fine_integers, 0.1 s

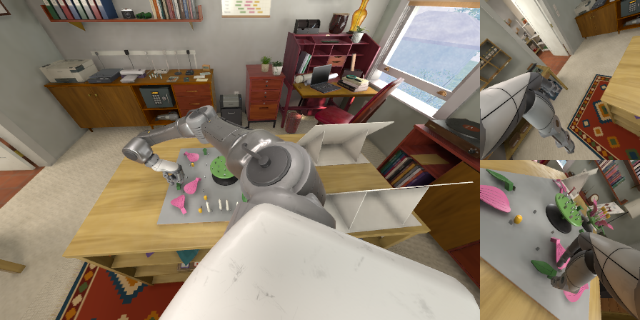R 577 -371 59, -11 17 -98, -84 -55 0, 12, tips 15 30 134, 17 71 136, 7 47 80, -11 43 71. L 587 192 483, 0 0 -100, -100 0 0, 104, tips 9 10 133, 25 -112 135, 6 -113 135, -11 -113 131. Base. Head -65 45. Camera 92 -74 697, 30 -64 -71, -90 -43 0
57703,-37084,5857,-26697,14405,2678,1227,1518,3014,13436,1674,7062,13595,703,4661,8015,-1070,4315,7082,58740,19227,48277,22210,-22208,-35,10370,877,988,13310,2492,-11248,13484,649,-11253,13532,-1139,-11325,13128,0,0,0,-11273,7878

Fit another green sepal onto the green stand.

57565,-37019,5148,-26697,14403,2680,1229,1538,3060,13436,1664,7078,13594,699,4658,8020,-1072,4312,7088,58730,19212,48285,22213,-22212,-20,10370,877,989,13310,2492,-11248,13484,649,-11253,13532,-1139,-11325,13128,2,4,4,-11245,7879
